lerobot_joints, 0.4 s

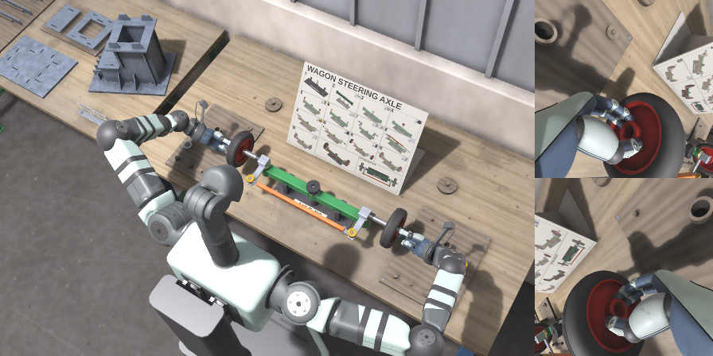R joints 116 84 53 100 41 -45 24, 442 -290 103, 4 100 1, 34 -1 -94, 22, tips 12 23 104, 20 57 105, 4 58 105, -9 37 46. L joints 146 60 -10 100 -19 -50 53, 445 290 102, 3 -100 3, -33 2 95, 21, tips 11 -23 104, 21 -56 106, 5 -58 105, -9 -37 47. Torso joints 706. Base. Camera -306 -552 1743, 37 36 -86, 55 -83 -11
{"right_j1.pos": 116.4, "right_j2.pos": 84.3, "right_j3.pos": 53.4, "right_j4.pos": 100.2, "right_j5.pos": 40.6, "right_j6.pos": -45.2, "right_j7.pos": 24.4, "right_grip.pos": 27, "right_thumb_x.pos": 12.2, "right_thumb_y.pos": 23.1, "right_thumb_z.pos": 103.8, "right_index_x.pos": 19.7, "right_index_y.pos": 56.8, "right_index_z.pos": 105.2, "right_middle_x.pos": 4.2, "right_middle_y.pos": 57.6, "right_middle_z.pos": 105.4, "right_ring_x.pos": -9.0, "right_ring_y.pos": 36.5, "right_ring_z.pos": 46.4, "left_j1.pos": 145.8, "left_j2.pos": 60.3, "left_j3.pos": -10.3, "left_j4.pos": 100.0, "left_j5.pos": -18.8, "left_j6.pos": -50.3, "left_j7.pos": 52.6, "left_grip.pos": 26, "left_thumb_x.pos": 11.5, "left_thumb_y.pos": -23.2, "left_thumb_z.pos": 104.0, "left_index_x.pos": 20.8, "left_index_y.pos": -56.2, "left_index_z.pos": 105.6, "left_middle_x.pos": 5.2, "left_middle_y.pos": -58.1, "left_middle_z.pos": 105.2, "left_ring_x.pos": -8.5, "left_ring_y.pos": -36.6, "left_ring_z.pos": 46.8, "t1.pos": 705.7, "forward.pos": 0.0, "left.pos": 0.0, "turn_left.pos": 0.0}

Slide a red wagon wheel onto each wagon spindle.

{"right_j1.pos": 116.0, "right_j2.pos": 84.1, "right_j3.pos": 53.9, "right_j4.pos": 107.4, "right_j5.pos": 36.2, "right_j6.pos": -38.4, "right_j7.pos": 31.0, "right_grip.pos": 8, "right_thumb_x.pos": 14.7, "right_thumb_y.pos": 47.2, "right_thumb_z.pos": 94.2, "right_index_x.pos": 18.2, "right_index_y.pos": 43.2, "right_index_z.pos": 100.9, "right_middle_x.pos": 4.5, "right_middle_y.pos": 43.4, "right_middle_z.pos": 100.0, "right_ring_x.pos": -9.0, "right_ring_y.pos": 36.6, "right_ring_z.pos": 46.3, "left_j1.pos": 145.1, "left_j2.pos": 57.9, "left_j3.pos": -8.1, "left_j4.pos": 105.7, "left_j5.pos": -18.0, "left_j6.pos": -43.9, "left_j7.pos": 53.2, "left_grip.pos": 8, "left_thumb_x.pos": 16.5, "left_thumb_y.pos": -47.2, "left_thumb_z.pos": 94.9, "left_index_x.pos": 17.8, "left_index_y.pos": -39.2, "left_index_z.pos": 100.6, "left_middle_x.pos": 4.5, "left_middle_y.pos": -43.7, "left_middle_z.pos": 99.4, "left_ring_x.pos": -8.5, "left_ring_y.pos": -36.6, "left_ring_z.pos": 46.8, "t1.pos": 706.0, "forward.pos": 0.0, "left.pos": 0.1, "turn_left.pos": 0.0}
